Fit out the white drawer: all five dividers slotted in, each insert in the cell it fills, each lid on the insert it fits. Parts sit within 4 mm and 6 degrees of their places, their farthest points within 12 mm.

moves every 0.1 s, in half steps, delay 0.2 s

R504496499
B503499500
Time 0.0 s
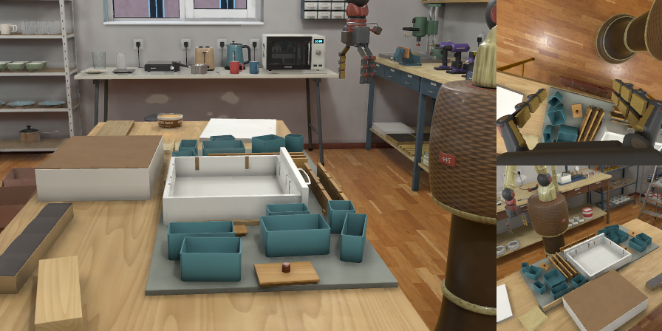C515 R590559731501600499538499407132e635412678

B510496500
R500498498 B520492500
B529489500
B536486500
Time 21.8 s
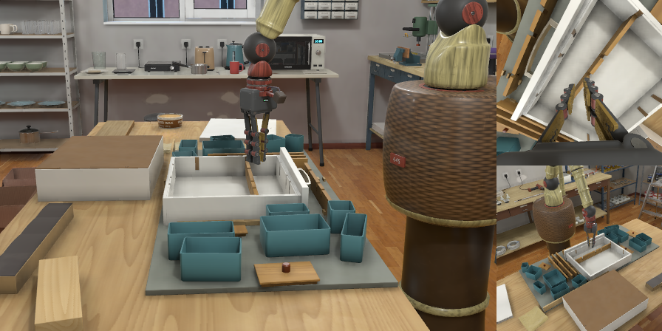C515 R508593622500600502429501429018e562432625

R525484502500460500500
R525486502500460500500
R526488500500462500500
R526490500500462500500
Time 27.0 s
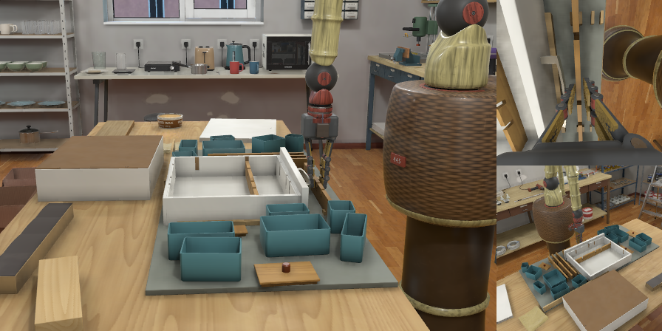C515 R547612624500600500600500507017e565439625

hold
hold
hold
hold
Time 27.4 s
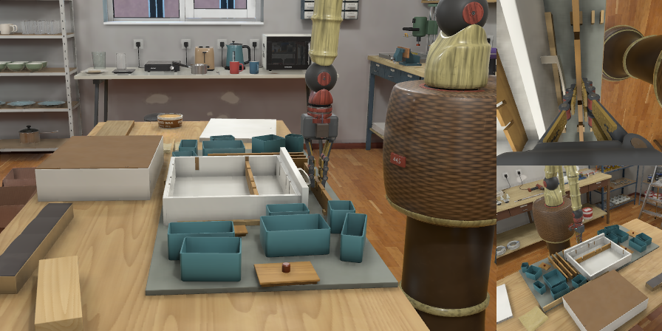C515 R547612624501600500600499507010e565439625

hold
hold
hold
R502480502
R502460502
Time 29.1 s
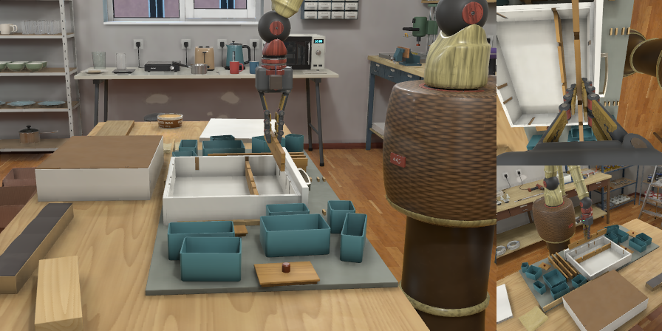C515 R511581621502600500600498507009e570425627

R396512494
R396516494
R398522491
R402526493
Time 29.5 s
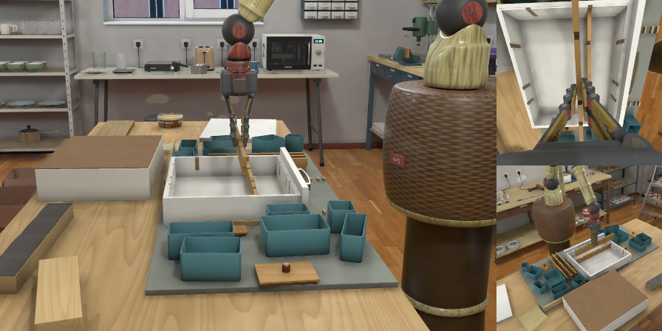C515 R489584620502600500600498507009e558435626

R414528493
R428526495
R453522497
R473516498
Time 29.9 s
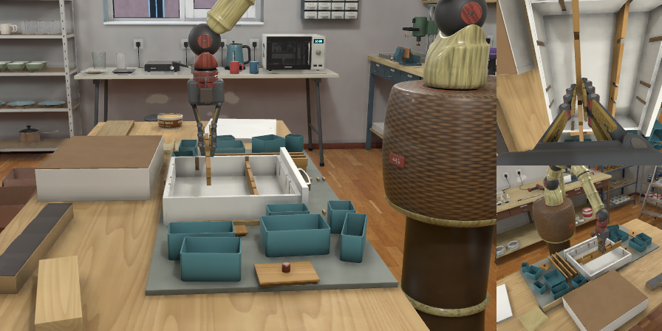C515 R470591619502600500600498507009e546449625

R492508499
hold
hold
hold
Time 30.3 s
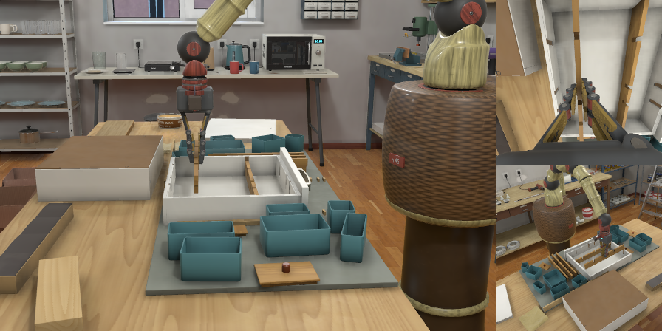C515 R466594619501600500600499507009e544452625

hold
hold
hold
hold
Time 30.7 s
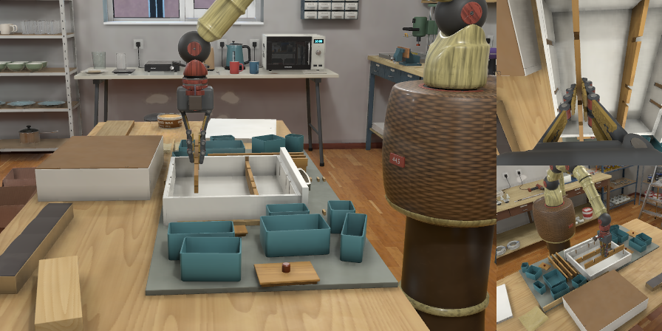C515 R466594619501600500600499507009e544452625

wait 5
R500496498500500498500
R500500498
R500506500
R504518499
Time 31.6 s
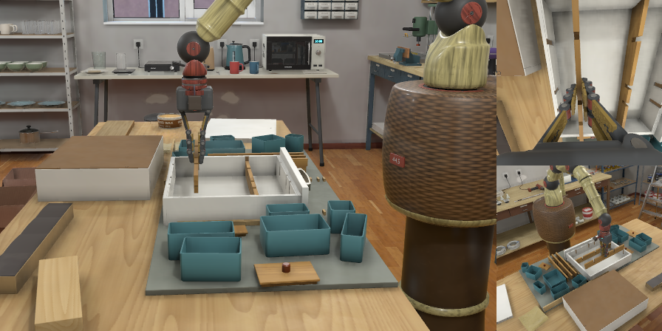C515 R466594619502600500600498507009e543453625

R504524499
R504528499
R502526500
R504516499
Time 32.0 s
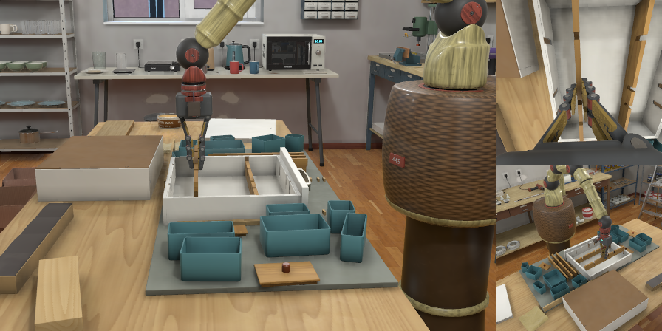C515 R466600619502600500600498507009e542457625

hold
hold
hold
hold
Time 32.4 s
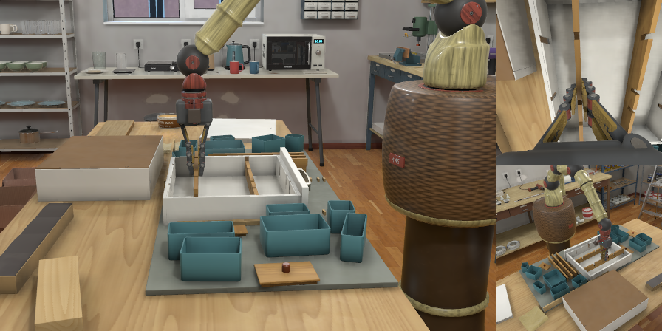C515 R466602619502600500600498507009e541458625

R502496500
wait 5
R502504500
R502512500
R504518499
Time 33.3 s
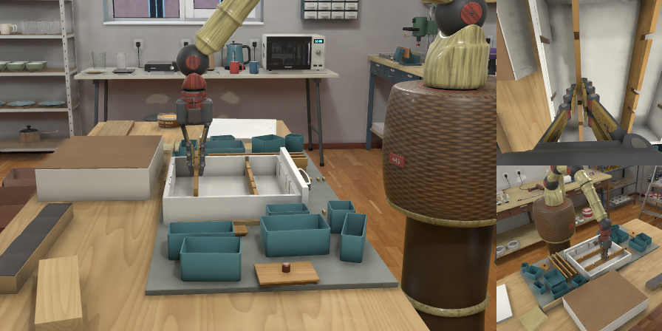C515 R466603619502600500600498507009e541459625

R504514499
R504506499
hold
hold
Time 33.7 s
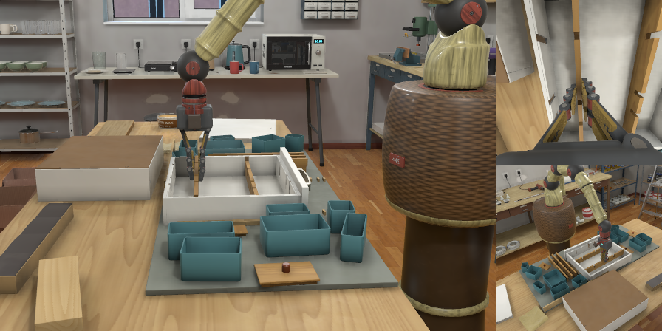C515 R466606619502600500600498507009e540461625

hold
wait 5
R502506500
R502516500
R504520499
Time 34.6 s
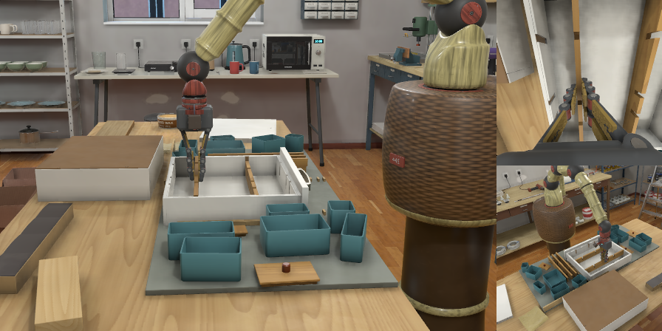C515 R466607619502600500600498507009e540462625

R502516500
R502508500
hold
hold
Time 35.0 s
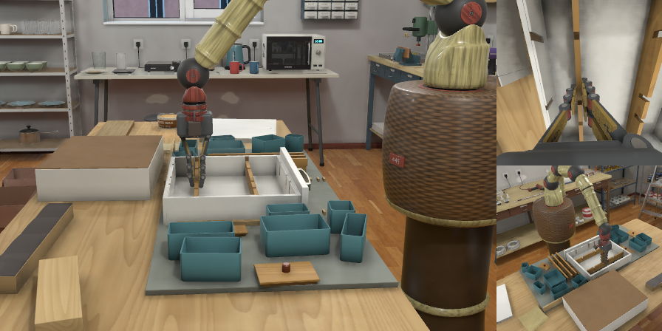C515 R466611619502600499600498507009e539465625

hold
hold
hold
R504498499500500500510
R504498499500500500509
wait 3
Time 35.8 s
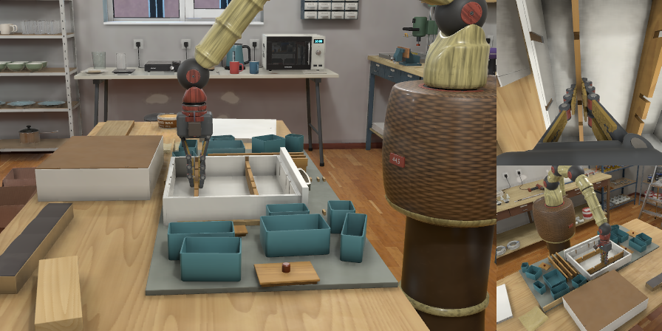C515 R466611619502600499600498507009e539465625

hold
hold
hold
R502486498
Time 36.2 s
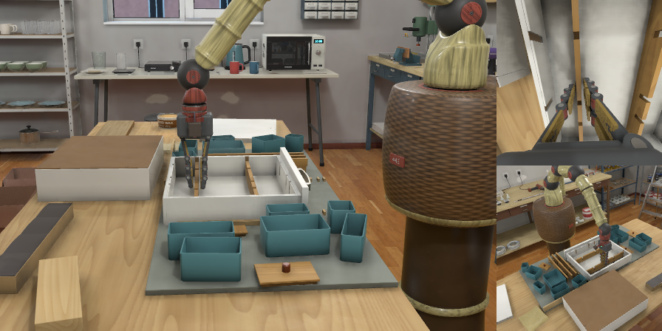C515 R466611619502600499600498507018e539465625

R502468498
R504446501500506502500
R509426507502520500500
R519418517500534500504
R527418530500540500500
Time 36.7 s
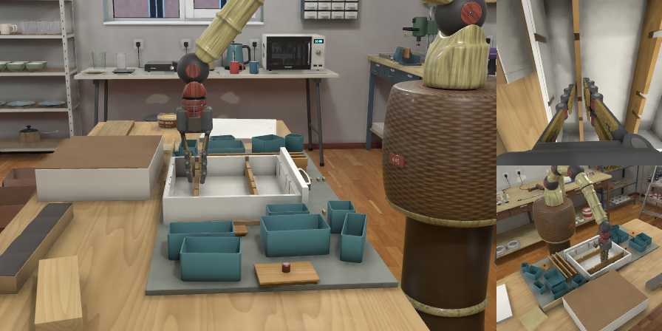C515 R467604619501600500600499503018e542458625

R539432547500540500500
R547444556500538498500
R552456563500540498500
R554466565502540498500
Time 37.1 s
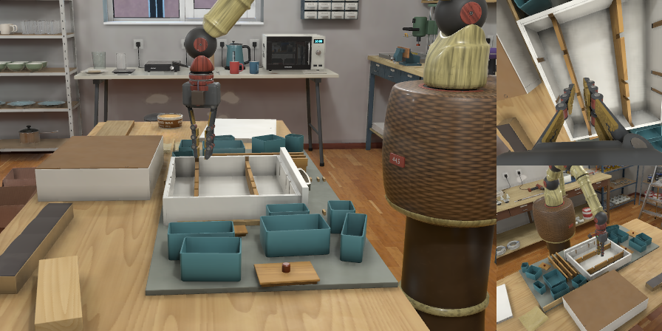C515 R473589626500600500597500476020e549444630

R559476568502540500500
R559484570500540500500
R559488570500540500500
R559494570502538498500
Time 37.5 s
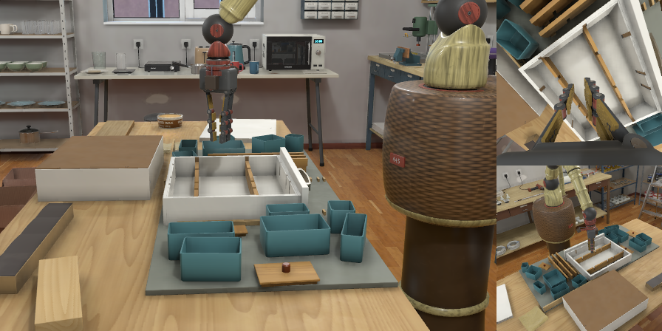C515 R484583640500600499586500449022e557435638

R559498570502538498500
R561502570502540498500
R561504570500540500500
R559506570502538500500
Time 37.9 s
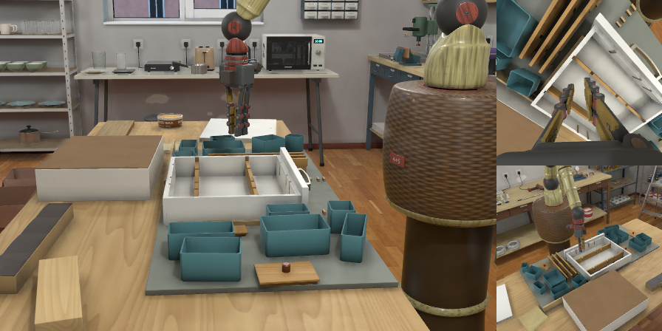C515 R496583655501600499569499427022e563431646

R559512570502538500500
R557514568502540500500
R559516568500540498500
R559518568500540498500
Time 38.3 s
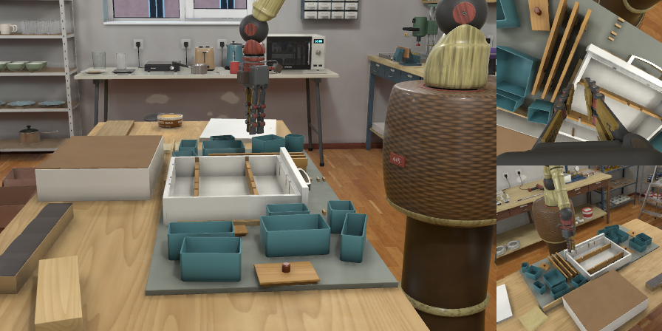C515 R508585670500600499545499411022e567430654

R556520562502538500500
R549522555502534500500
R539522543502526500500
R524518527502518500500
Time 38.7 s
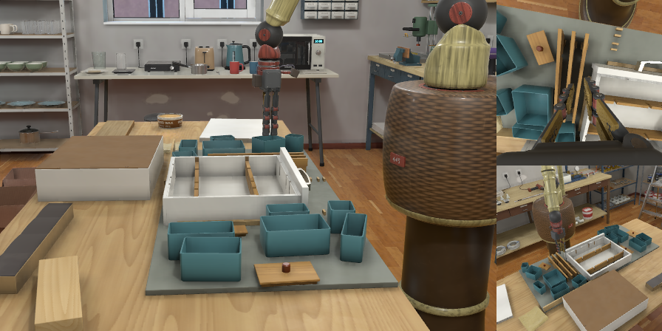C515 R519590683501600499519499402022e570431663

R512510512502510500500
R507504503
hold
hold
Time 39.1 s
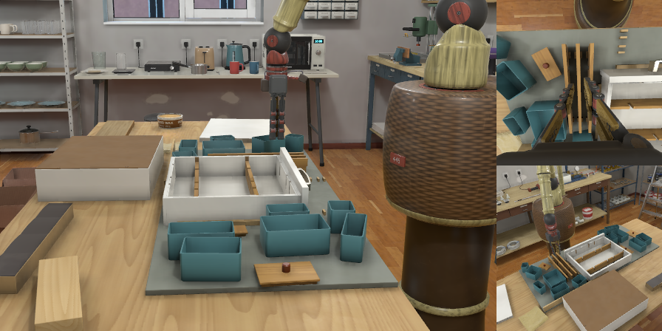C515 R523594688501600499507499400022e570433666

hold
R484506498500502500500
R465518497
R447526496
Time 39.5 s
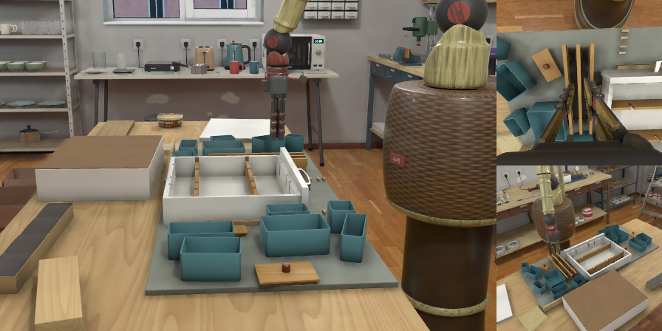C515 R522594688501600500507499400022e569434666

R439526495
R443524495500502500500
R457522496
R473522498
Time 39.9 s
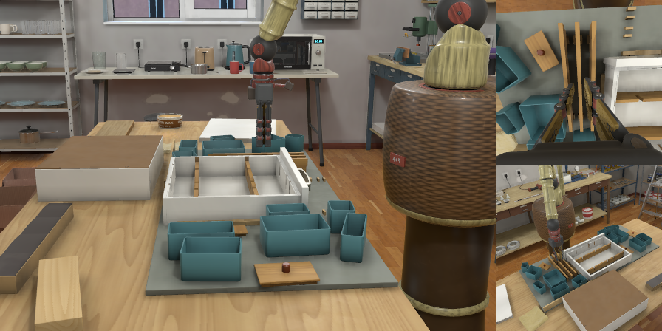C515 R510601688502600499506499400022e561442666

R488524498
R498534498
R502542500
R504536499
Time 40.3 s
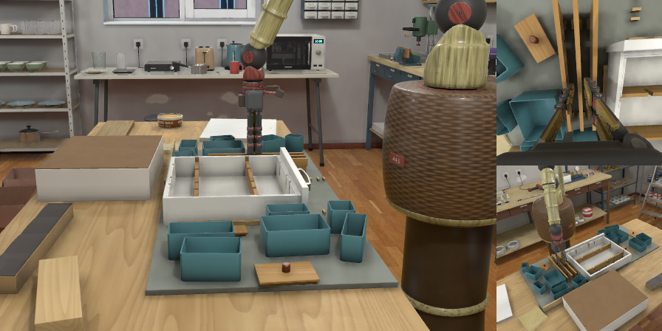C515 R506607688502600499505499400022e557448666

R502522500
hold
hold
R504496497500500502478
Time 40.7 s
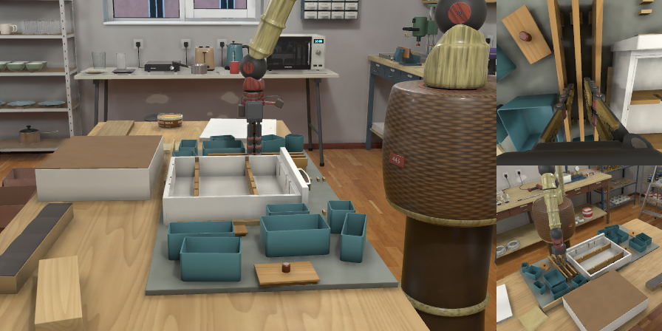C515 R506613688502600499505499400022e555452667

hold
hold
R502496500
hold
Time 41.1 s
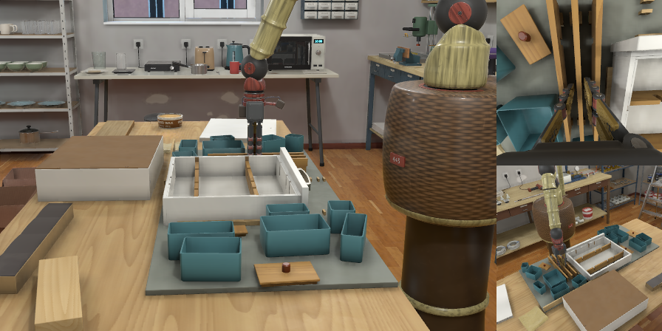C515 R506613687501600499505499400022e555452667

hold
hold
hold
hold
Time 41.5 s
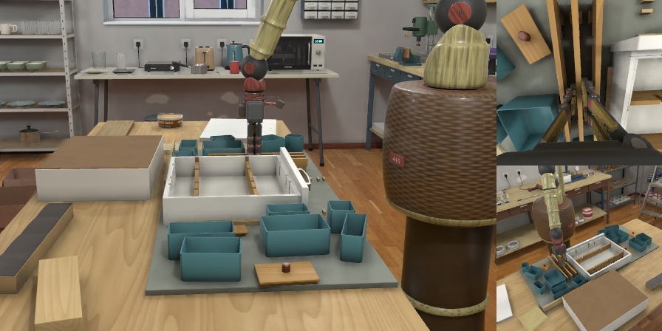C515 R506613688501600499506499400010e555452667

hold
hold
hold
R502480500
R502458500
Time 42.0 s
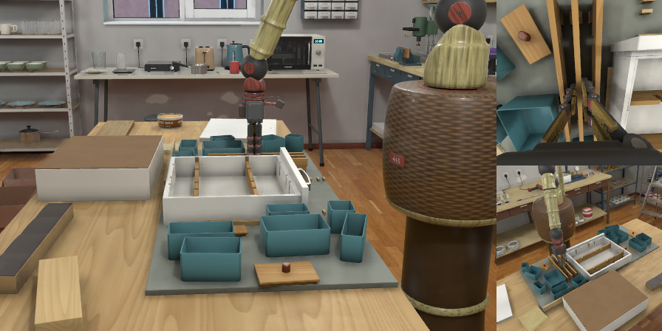C515 R506613688501600499506499400010e555452667

R502428500
R504408499
R502392498
R501388496
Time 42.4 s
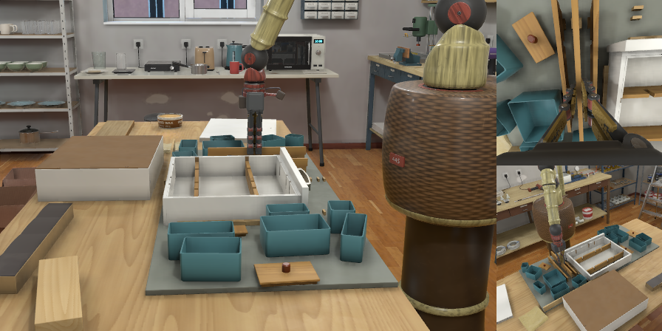C515 R506601688500600500505500400009e560443665

R498390488
R490392477
R482402458
R473414439
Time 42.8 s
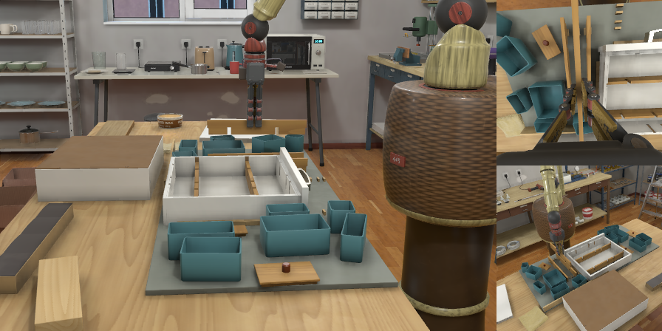C515 R505579686500600500505500400009e569429660

R464436423
R458458411
R455488406500500500500
R455512406
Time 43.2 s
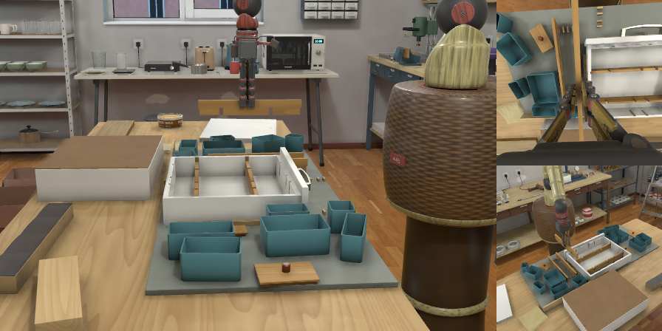C515 R498565671501600500505500400009e571423651

R460538411
R462554421
R470572434
R476582447
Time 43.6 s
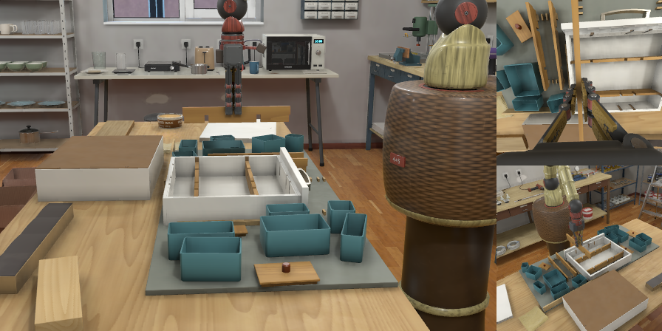C515 R488572653502600501505501400009e563429643

R486584464
R493576479
R498554490
R504536497
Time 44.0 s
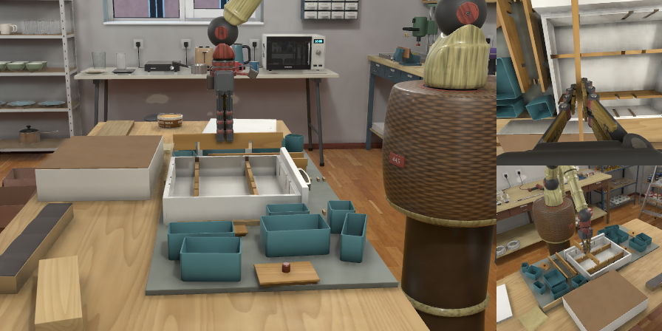C515 R484589645502600500505500400009e553440639

R504514499
hold
hold
hold
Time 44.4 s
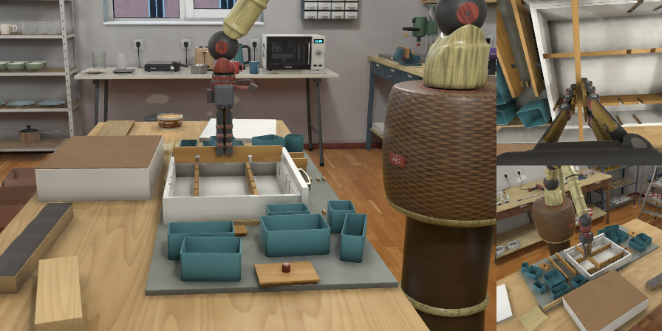C515 R484595644501600500505500400009e552444639

hold
hold
R502496500
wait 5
R502498500502498500500
R502500500
R502502498
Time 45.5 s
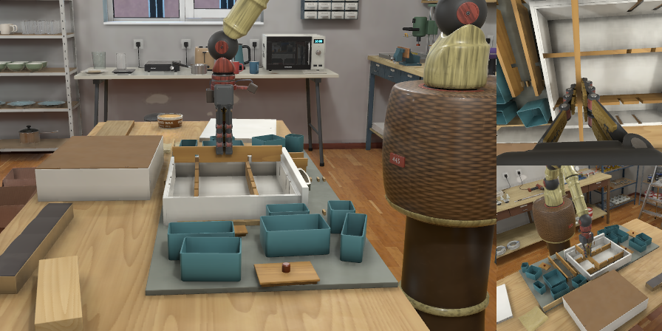C515 R484595644501600500505500400009e551444639

R502504498
R504514499
R504524499
R504530499
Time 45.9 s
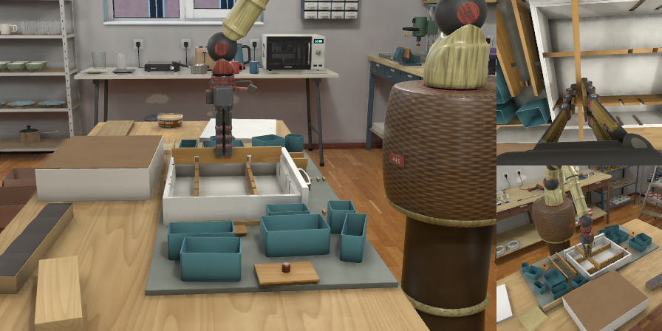C515 R484596644501600501506501400009e550445639

R502526500
R502514500
hold
hold
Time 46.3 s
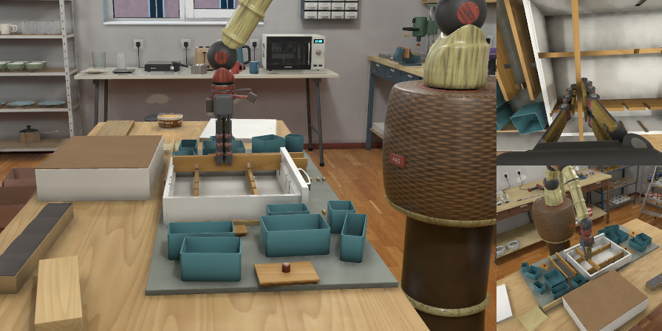C515 R484602644502600501506501400009e548449639

hold
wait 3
R504506497
R504516497
R504520497
